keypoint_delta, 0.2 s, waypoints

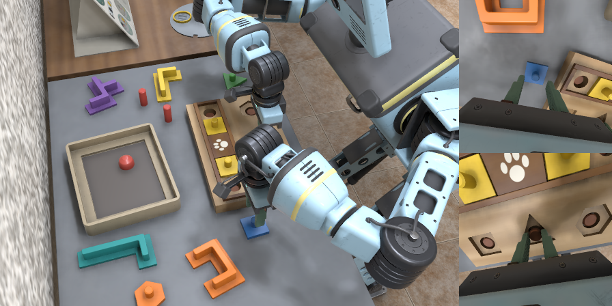R 88 978 920, 0 100 -1, -23 1 97, 24. L 58 960 676, 0 100 0, -32 0 95, 44. Base. Camera 1022, 0 75 66, 100 0 0

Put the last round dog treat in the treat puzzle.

R500501500501499494499499506 L500499499500501502499501501 B500500500
